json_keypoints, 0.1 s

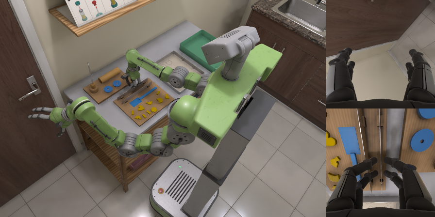R 630 -114 923, 0 0 -100, 99 -13 0, 13, tips 18 -14 146, 18 14 147, -18 14 147, -18 -14 147. L 590 493 1213, 66 38 -65, -58 -29 -76, 126, tips 18 74 147, 18 -74 147, -18 -74 147, -18 74 147. Base. Camera -123 694 2190, 31 -50 -81, -79 -61 8
{"right": {"points": [630.4, -114.5, 1042.8, 614.1, -112.1, 922.8, 646.4, -116.2, 922.8], "thumb": [18.4, -14.5, 146.3], "index": [18.4, 14.1, 146.6], "middle": [-18.4, 14.2, 146.7], "ring": [-18.4, -14.1, 146.6]}, "left": {"points": [511.0, 447.0, 1290.0, 548.1, 471.7, 1156.8, 632.5, 514.0, 1268.3], "thumb": [18.4, 74.0, 146.6], "index": [18.4, -74.1, 146.5], "middle": [-18.4, -74.1, 146.5], "ring": [-18.4, 74.1, 146.5]}, "base": [0.0, 0.0, 0.000]}

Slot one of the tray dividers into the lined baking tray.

{"right": {"points": [630.5, -114.5, 1036.0, 614.2, -112.0, 916.0, 646.6, -116.1, 916.0], "index": [18.4, 13.7, 146.7], "middle": [-18.4, 13.7, 146.7], "ring": [-18.4, -13.7, 146.7]}, "left": {"points": [511.2, 446.9, 1289.8, 548.3, 471.6, 1156.6, 632.7, 513.9, 1268.1]}, "base": [-0.2, 0.1, 0.000]}
